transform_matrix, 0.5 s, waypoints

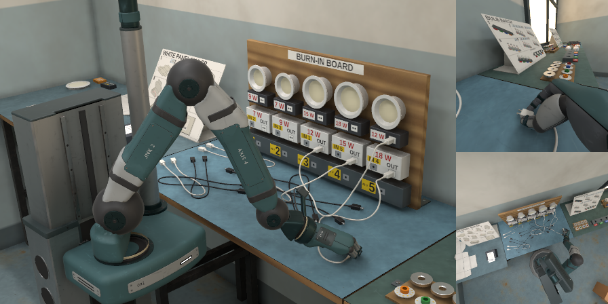R 411 412 14, -2 71 -70, 100 4 1, 4, tips 16 33 125, 16 60 126, 7 45 63. Base. Camera 1128 -664 802, -67 64 -38, 70 71 -5
matrix: -0.039 0.999 -0.023 0.411 0.700 0.044 0.713 0.412 0.714 0.011 -0.701 0.014; gripper: 0.004; thumb: 0.016 0.033 0.125; index: 0.016 0.060 0.126; middle: 0.007 0.045 0.063
base: 0.000 0.000 0.000

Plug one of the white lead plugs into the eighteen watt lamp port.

matrix: 0.030 0.995 0.094 0.418 0.366 -0.098 0.926 0.411 0.930 0.006 -0.367 0.009; gripper: 0.000; thumb: 0.017 0.042 0.122; index: 0.017 0.052 0.124
